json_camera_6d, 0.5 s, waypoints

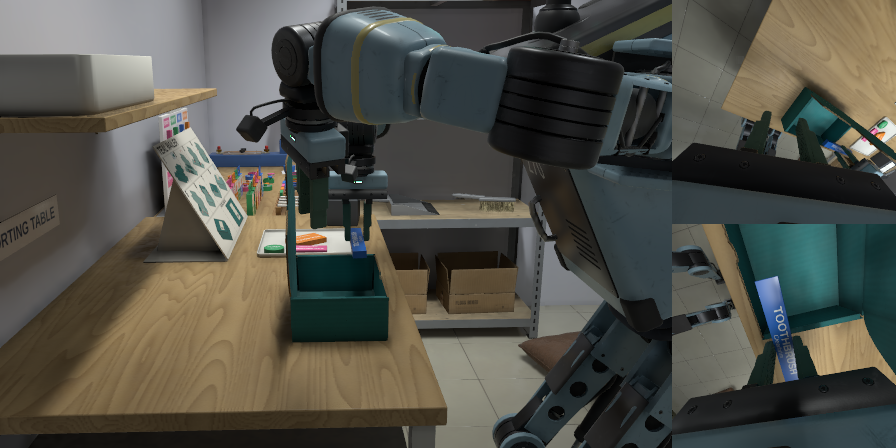R 41 20 1236, 1 97 24, -100 1 -2, 25. L -32 -17 846, -1 88 47, -38 -44 82, 36. Base. Camera 439, -1 -97 -25
{"right": {"position": [0.041, 0.020, 1.236], "rotation": [0.027, 0.238, -0.971, -1.000, 0.012, -0.025], "gripper": 0.025}, "left": {"position": [-0.032, -0.017, 0.846], "rotation": [-0.925, 0.172, -0.339, -0.380, -0.437, 0.815], "gripper": 0.036}, "base": [0.000, 0.000, 0.000]}

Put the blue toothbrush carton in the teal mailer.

{"right": {"position": [0.047, 0.090, 1.135], "rotation": [0.027, 0.233, -0.972, -1.000, 0.010, -0.025], "gripper": 0.023}, "left": {"position": [-0.031, -0.017, 0.846], "rotation": [-0.925, 0.171, -0.339, -0.380, -0.439, 0.814], "gripper": 0.036}, "base": [0.000, 0.000, 0.000]}
